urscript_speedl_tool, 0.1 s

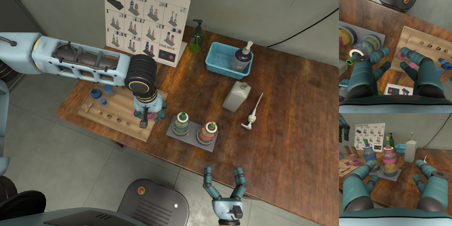R 179 579 52, 2 7 100, 100 1 -3, 81, tips 18 -49 131, 19 49 131, -19 49 131, -19 -49 131. L -58 529 236, 2 100 0, -100 1 9, 20, tips 19 18 132, 19 -18 131, -19 -18 131, -19 18 131. Base. Camera 711, 1 91 41, 100 -1 0

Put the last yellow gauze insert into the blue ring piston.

speedl(in_tool([0.000, 0.000, 0.000, 0.00, 0.00, 0.00]), a=5) # right
rq_move(69) # right
set_thumb([0.000, 0.000, 0.000]) # right
set_index([0.000, 0.000, 0.000]) # right
set_middle([0.000, 0.000, 0.000]) # right
set_ring([0.000, 0.000, 0.000]) # right
speedl(in_tool([-0.022, 0.220, 0.069, 0.01, -0.03, 0.24]), a=5) # left
rq_move(207) # left
set_thumb([0.000, 0.000, 0.000]) # left
set_index([0.000, -0.009, 0.000]) # left
set_middle([0.000, 0.000, 0.000]) # left
set_ring([0.000, 0.000, 0.000]) # left
set_base([0.000, 0.000, 0.00])
